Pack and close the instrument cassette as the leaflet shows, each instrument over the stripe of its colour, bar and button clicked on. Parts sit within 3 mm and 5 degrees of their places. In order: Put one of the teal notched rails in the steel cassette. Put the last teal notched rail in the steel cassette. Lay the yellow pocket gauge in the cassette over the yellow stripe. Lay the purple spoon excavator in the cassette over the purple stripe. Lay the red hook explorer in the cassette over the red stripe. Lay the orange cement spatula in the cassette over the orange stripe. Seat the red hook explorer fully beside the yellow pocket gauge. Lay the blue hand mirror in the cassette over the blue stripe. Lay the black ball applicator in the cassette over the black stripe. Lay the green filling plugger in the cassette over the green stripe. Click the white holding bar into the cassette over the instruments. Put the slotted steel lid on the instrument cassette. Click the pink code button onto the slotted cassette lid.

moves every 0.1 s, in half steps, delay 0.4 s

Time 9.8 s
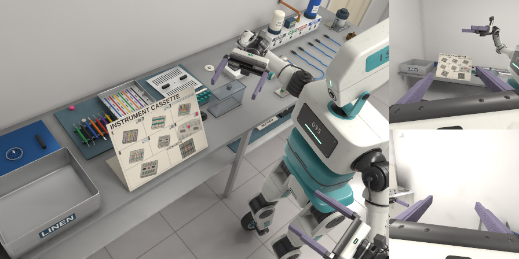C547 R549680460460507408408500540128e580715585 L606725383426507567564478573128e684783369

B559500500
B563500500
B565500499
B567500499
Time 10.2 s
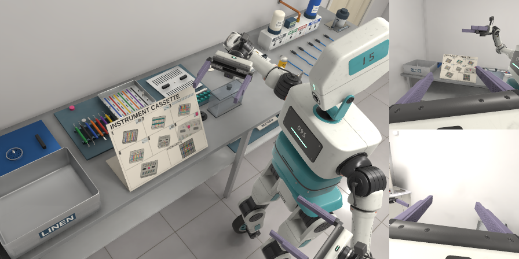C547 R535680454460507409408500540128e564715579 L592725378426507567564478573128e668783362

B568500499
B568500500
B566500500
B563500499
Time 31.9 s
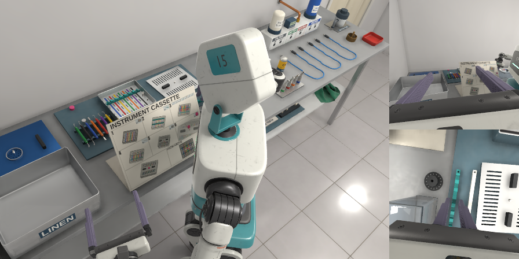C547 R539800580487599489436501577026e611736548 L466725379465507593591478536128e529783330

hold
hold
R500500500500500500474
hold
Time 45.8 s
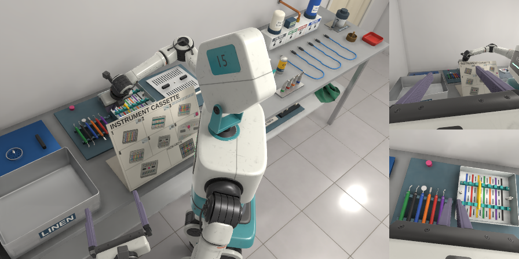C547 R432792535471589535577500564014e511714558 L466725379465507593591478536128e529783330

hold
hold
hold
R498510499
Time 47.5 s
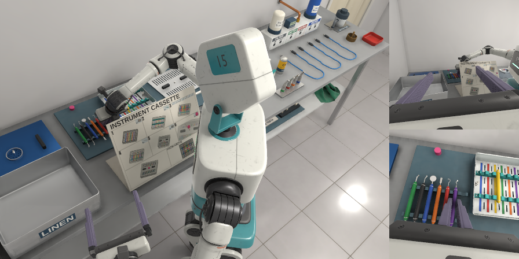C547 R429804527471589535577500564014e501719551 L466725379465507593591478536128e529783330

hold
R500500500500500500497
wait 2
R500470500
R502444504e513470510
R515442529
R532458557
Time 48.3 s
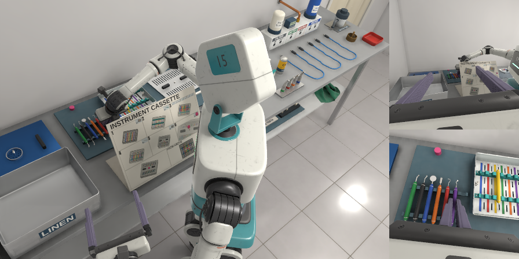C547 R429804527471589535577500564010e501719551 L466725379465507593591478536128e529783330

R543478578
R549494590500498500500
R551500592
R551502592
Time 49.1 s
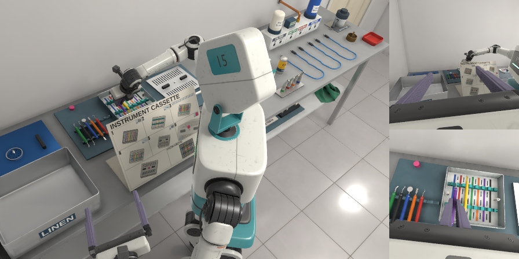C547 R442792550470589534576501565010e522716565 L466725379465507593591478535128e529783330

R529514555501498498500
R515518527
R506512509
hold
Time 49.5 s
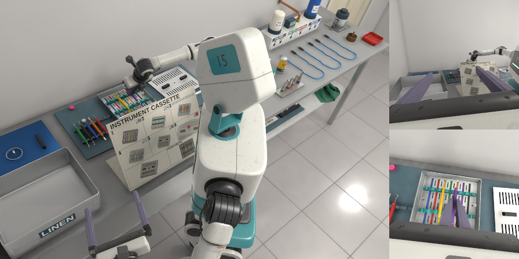C547 R453792570470589534576500565010e541719572 L466725379465507593591478535128e529783330

hold
hold
hold
R498500499
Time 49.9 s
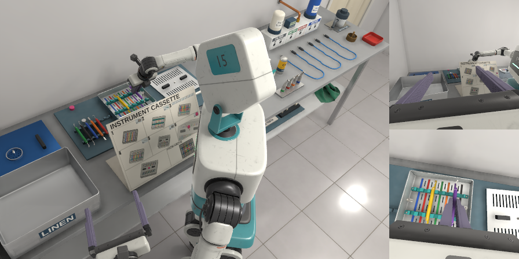C547 R456795576471589534576499566010e547721573 L466725379465507593591478536128e529783330

hold
R498500499
hold
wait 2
R500512500499500502500
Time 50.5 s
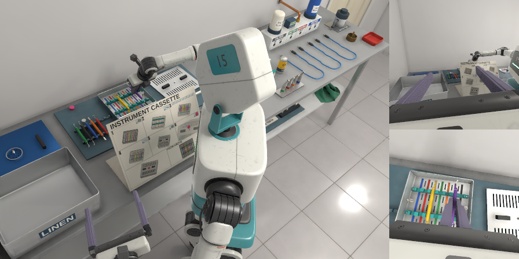C547 R456795576471589535576499565010e547721573 L466725379465507593591478536128e529783330

R500524500
R502528501
R501528498
R500522500
R500514500500500500504
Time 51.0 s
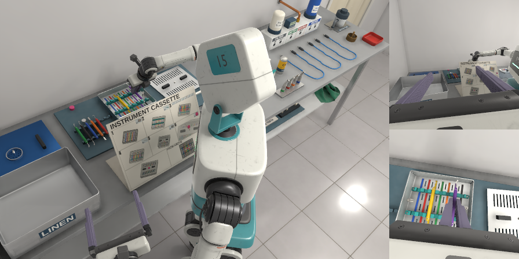C547 R456795576470589534576500566010e547721573 L466725379465507593591478536128e529783330

R500506500
R500498500
R500472500
R498446496
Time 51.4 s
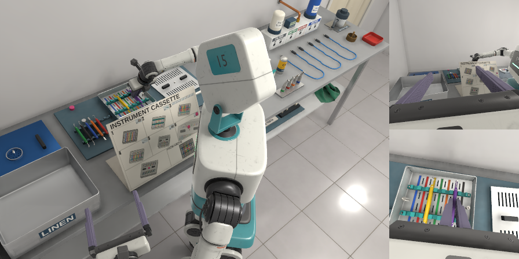C547 R456802576470589534576500566010e546721572 L466725379465507593591478536128e529783330

R485448471e484484498 Le500502500
R467466444e453476492
R453482429500502500500e434478487
R452494421
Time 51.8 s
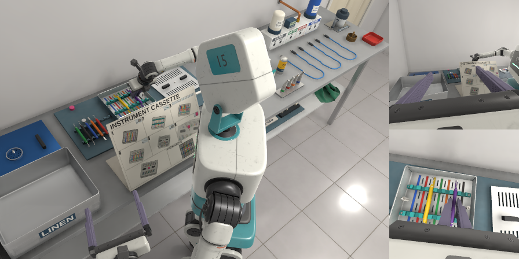C547 R456800576470589534576500565014e546721572 L466725379465507593591478536128e529783330

R452500418
R449500416
R449500416
R450500417500500500500
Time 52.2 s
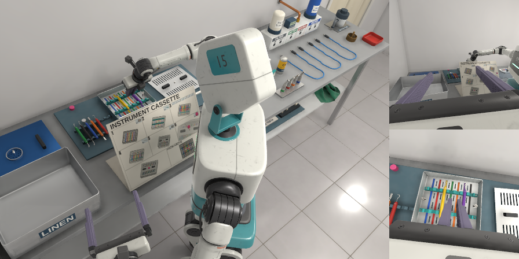C547 R449792565470589534576501565014e538717571 L466725379465507593591478536128e529783330

R450500417e422486450
R450502417500502500500
R454506422
R461514432
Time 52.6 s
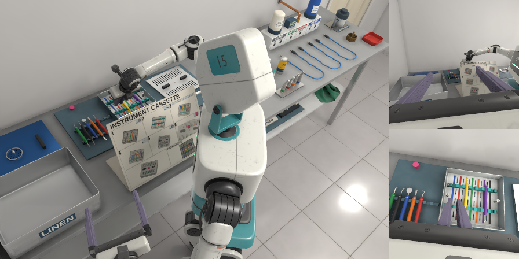C547 R438792547470589534576500565014e520715564 L466725379465507593591478536128e529783330

R474518458
R489520481
R496514495
hold
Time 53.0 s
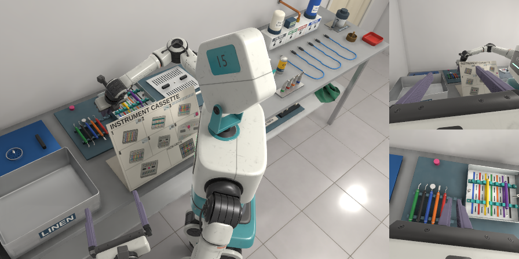C547 R429792531471589535577500564014e503713552 L466725379465507593591478536128e529783330

hold
hold
hold
hold
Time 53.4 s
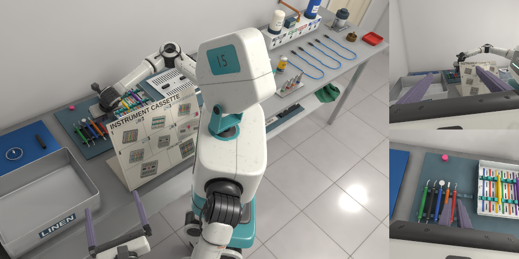C547 R424796523471589535577500564014e498715547 L466725379465507593591478536128e529783330

hold
R500500503
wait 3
R498510499
R498522499
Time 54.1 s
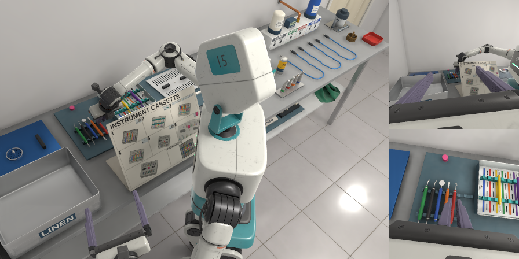C547 R424796523471589535577500564014e498715548 L466725379465507593591478536128e529783330

R498528499
R501526498502500501500
R501520498
R500514500
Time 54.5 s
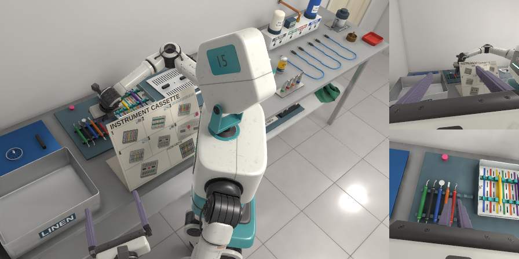C547 R424798523471589535577500564014e498716548 L466725379465507593591478536128e529783330

hold
hold
R500500500500500500494
hold
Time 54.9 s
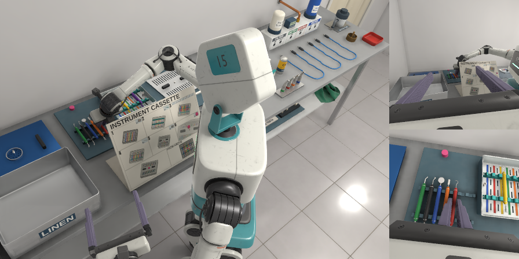C547 R424803523471589535577500564014e497719547 L466725379465507593591478536128e529783330

hold
hold
hold
hold
R500472500500500500497
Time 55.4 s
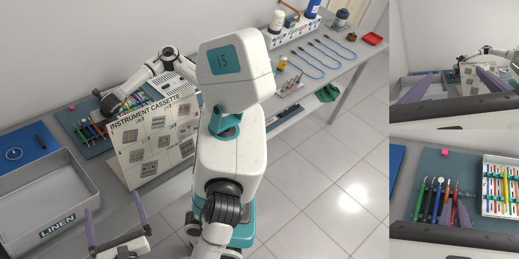C547 R424803523471589535577500564010e497719547 L466725379465507593591478536128e529783330

R502444504
R511442526
R518458552498498499500e539478538
R524478574e550484543
R530494586
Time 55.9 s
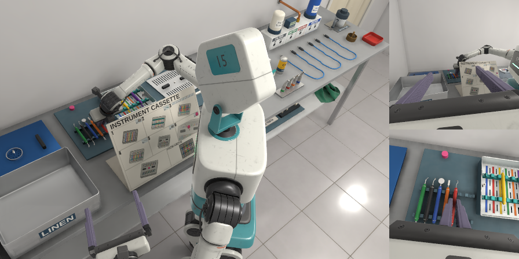C547 R424801523471589535577500564010e497718547 L466725379465507593591478536128e529783330

R532500587
R530500589
R528504585
R526508575501498498500
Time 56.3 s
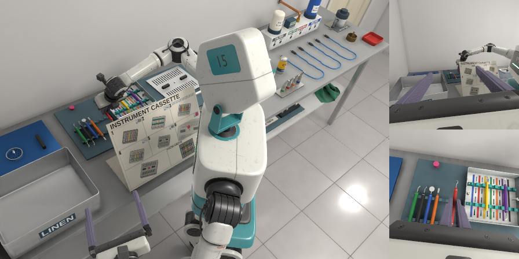C547 R429792535470589534576500565010e505713554 L466725379465507593591478536128e529783330

R517514551
R509518524
R504512508
hold
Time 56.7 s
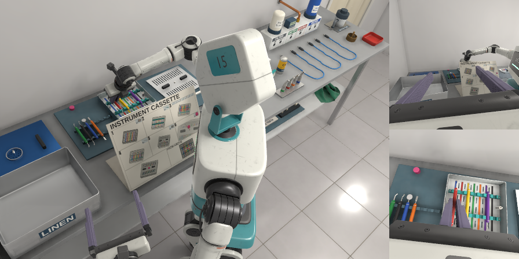C547 R434792552470589534576500565010e519715564 L466725379465507593591478535128e529783330

R500500500
hold
R500502500
R500512500
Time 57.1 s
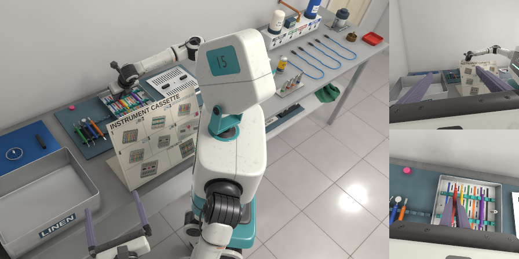C547 R437795559471589534576500566010e524717566 L466725379465507593591478536128e529783330

R499522502500500503500e494502498
R499526502e494502498
R498526499
R500522500
R500514500500500500504
hold
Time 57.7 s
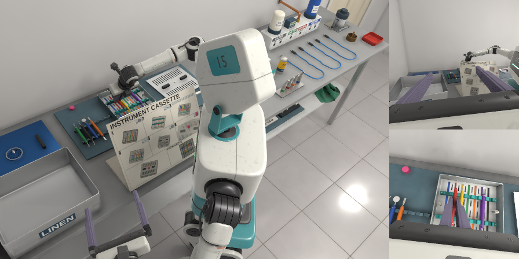C547 R437797560471589534576500566010e523717566 L466725379465507593591478536128e529783330

R500498500
R500472500
R496446495
R486448466
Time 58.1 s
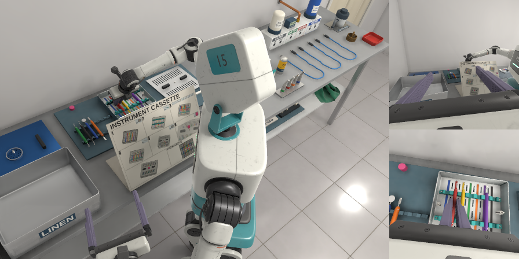C547 R437802560470589535576500565010e522718566 L466725379465507593591478536128e529783330

R471464435
R463482414500502500500e434484462
R459496406e426482451
R459500403e427494447
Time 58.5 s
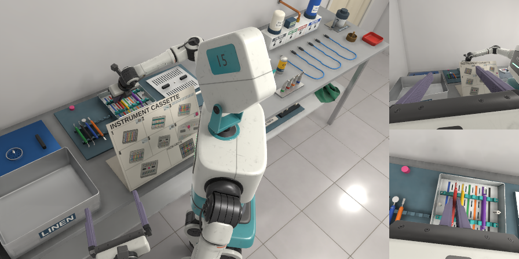C547 R437798560470589535576500565010e523717566 L466725379465507593591478536128e529783330

R460500404e428498440
R461506410498502499500
R465512420
R477520447
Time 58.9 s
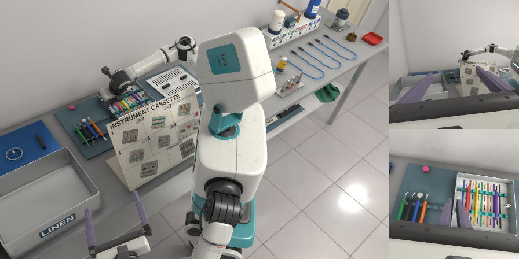C547 R429792542470589535576501565014e510713558 L466725379465507593591478536128e529783330

R491522476
R498514493
hold
hold
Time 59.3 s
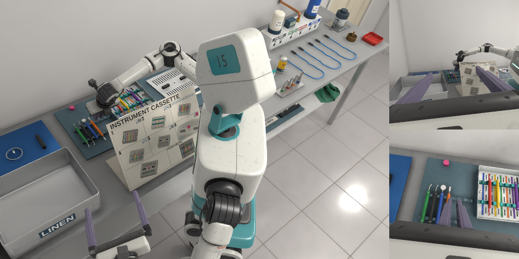C547 R421793524471589535577500564014e496714545 L466725379465507593591478536128e529783330

R499512502
R499524502
R500530500502500501500
R500526497
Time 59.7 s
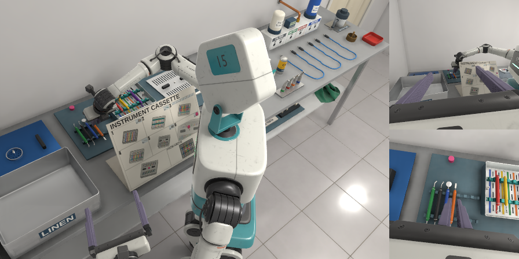C547 R419796519471589535577500564014e494716543 L466725379465507593591478536128e529783330

R498520499
R500514500
R500508500
hold
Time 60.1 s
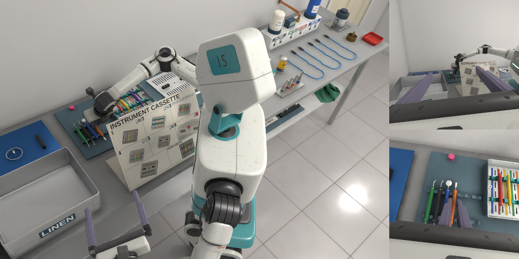C547 R419800519471589535577500564014e493718542 L466725379465507593591478536128e529783330

R500500500
R502500501500500500494
hold
hold
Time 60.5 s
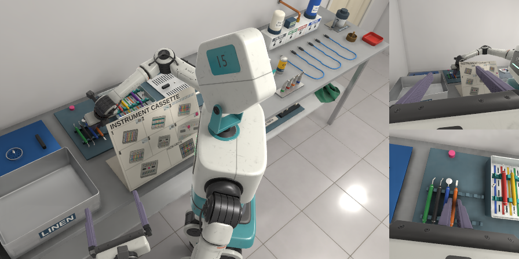C547 R419804519470589535577500564014e493719542 L466725379465507593591478536128e529783330

hold
hold
R500500500500500500497
hold
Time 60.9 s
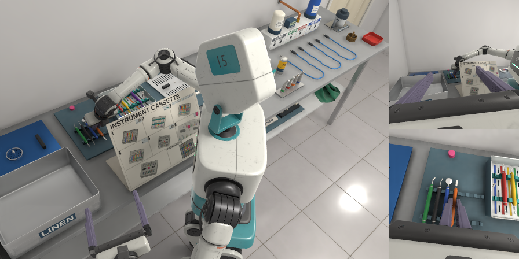C547 R419804519470589535577500564010e493719542 L466725379465507593591478536128e529783330

hold
R500472500
R502444504
R515442524
R531456549
R541476569e553480553
R548494579
R551502582500498497500
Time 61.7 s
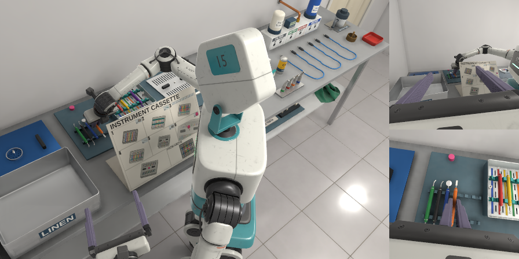C547 R419798519470589535577501564010e494717543 L466725379465507593591478536128e529783330

R550502583
R550500583
R550500583500500500500
R550500583
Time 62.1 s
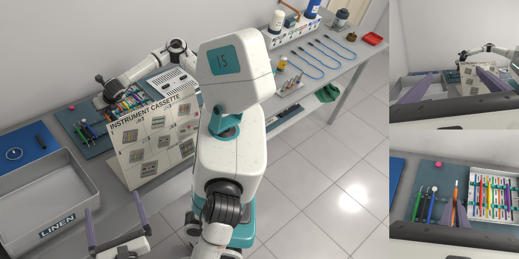C547 R428792533470589535577501564010e505713554 L466725379465507593591478535128e529783330

R550502583
R548504579
R542508570
R529514547
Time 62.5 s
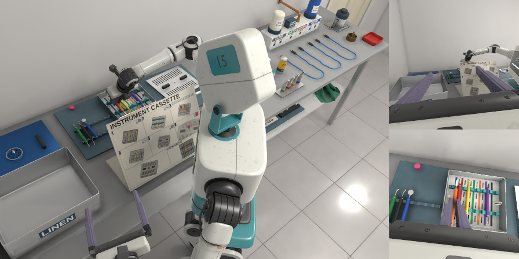C547 R439792552470589534576500565010e522715565 L466725379465507593591478535128e529783330

R515516524
R504512508
hold
hold
